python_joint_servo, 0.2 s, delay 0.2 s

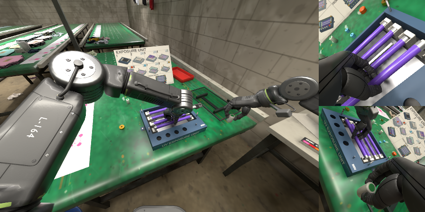R joints 98 84 -88 114 109 -64 -24, 446 -314 131, 0 0 -100, 62 78 0, 13, tips 14 26 104, 20 53 105, 6 52 105, -8 36 47, -18 35 43. L joints 111 -1 -116 93 84 -72 115, 488 -76 45, -15 -9 -98, -92 -35 17, 10, tips 13 -29 105, 19 -52 104, 3 -52 102, -8 -34 56, -18 -33 50. Torso joints 595. Base. Head 0 42. Camera 137 -2 472, 74 0 -67, 0 -100 0
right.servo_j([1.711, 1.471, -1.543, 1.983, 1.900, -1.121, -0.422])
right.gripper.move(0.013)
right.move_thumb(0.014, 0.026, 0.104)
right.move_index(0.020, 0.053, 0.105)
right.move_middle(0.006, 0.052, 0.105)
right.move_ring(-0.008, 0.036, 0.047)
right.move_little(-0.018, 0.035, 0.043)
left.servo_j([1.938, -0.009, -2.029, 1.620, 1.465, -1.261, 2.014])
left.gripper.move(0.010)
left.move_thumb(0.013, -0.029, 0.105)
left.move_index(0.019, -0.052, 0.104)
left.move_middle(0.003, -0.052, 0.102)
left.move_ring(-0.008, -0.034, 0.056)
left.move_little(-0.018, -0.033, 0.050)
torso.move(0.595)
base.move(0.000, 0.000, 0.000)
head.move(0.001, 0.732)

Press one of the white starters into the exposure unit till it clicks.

right.gripper.move(0.000)
right.move_thumb(0.015, 0.040, 0.099)
right.move_index(0.019, 0.046, 0.103)
right.move_middle(0.005, 0.043, 0.101)
left.servo_j([1.915, -0.015, -2.043, 1.619, 1.441, -1.248, 2.031])
left.gripper.move(0.000)
left.move_thumb(0.015, -0.049, 0.098)
left.move_index(0.018, -0.043, 0.101)
left.move_middle(0.004, -0.045, 0.099)
left.move_ring(-0.008, -0.034, 0.055)
left.move_little(-0.017, -0.032, 0.050)
head.move(-0.002, 0.732)
